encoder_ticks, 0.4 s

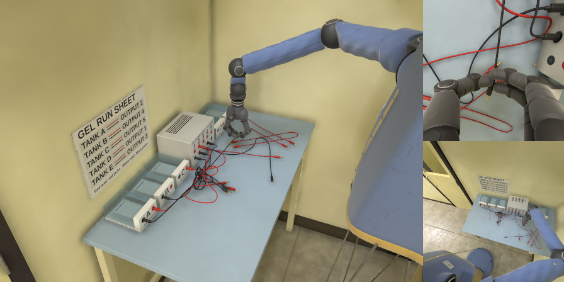R joints 78 53 -100 85 -70 -6 119, 782 -471 69, 0 0 -100, 100 3 0, 0, tips 0 -11 159, 15 2 158, -15 11 160. Torso joints 906. Base. Camera 136 843 1016, 43 -71 -55, -86 -51 -2
2939,2653,908,3014,1256,1985,3407,0,0,-11,159,15,2,158,-15,11,160,906,0,0,2048

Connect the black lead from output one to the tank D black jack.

2939,2658,909,3004,1257,1989,3393,0,0,-3,154,15,-1,157,-15,3,156,906,0,0,2048
